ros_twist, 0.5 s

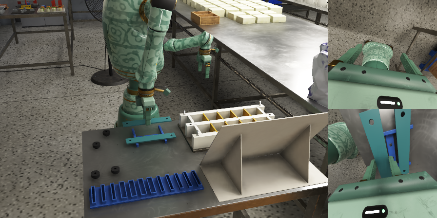R -47 -527 868, 0 0 -100, 0 -100 0, 36. L 411 13 836, 0 0 -100, 0 -100 0, 110. Base. Camera -263 -1676 1545, 22 86 -47, 97 -24 1

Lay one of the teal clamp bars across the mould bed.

right_twist: {linear: {x: 0.139, y: -0.021, z: 0.103}, angular: {x: 0.00, y: 0.00, z: 0.30}}
right_gripper: {position: 0.000}
left_twist: {linear: {x: -0.001, y: 0.000, z: 0.000}, angular: {x: 0.00, y: 0.00, z: 0.00}}
left_gripper: {position: 0.110}
cmd_vel: {linear: {x: 0.000, y: 0.000}, angular: {z: 0.000}}
